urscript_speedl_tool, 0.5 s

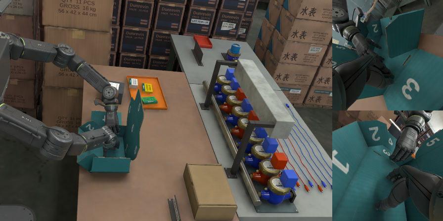R -62 1198 1375, 1 100 1, 21 -1 98, 67, tips 13 0 104, 18 79 105, 3 81 105, -11 79 102, -23 80 90. L -64 1189 1505, 22 98 3, -3 -3 100, 0, tips 11 -31 105, 18 -43 105, 4 -41 105, -11 -40 102, -23 -40 92. Base. Camera 2053, 10 55 83, 98 -18 0

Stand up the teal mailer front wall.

speedl(in_tool([0.001, 0.000, 0.000, 0.00, 0.00, 0.00]), a=5) # right
rq_move(50) # right
set_thumb([0.000, 0.000, 0.000]) # right
set_index([0.000, 0.000, 0.000]) # right
set_middle([0.002, -0.003, 0.001]) # right
set_ring([0.000, 0.000, 0.000]) # right
set_little([0.000, 0.000, 0.000]) # right
speedl(in_tool([0.002, 0.000, 0.009, 0.00, 0.01, -0.01]), a=5) # left
rq_move(254) # left
set_thumb([0.002, 0.000, -0.002]) # left
set_index([0.000, 0.000, 0.000]) # left
set_middle([0.000, 0.000, 0.000]) # left
set_ring([0.000, 0.000, 0.000]) # left
set_little([0.000, 0.000, 0.000]) # left
set_base([0.000, 0.000, 0.000])
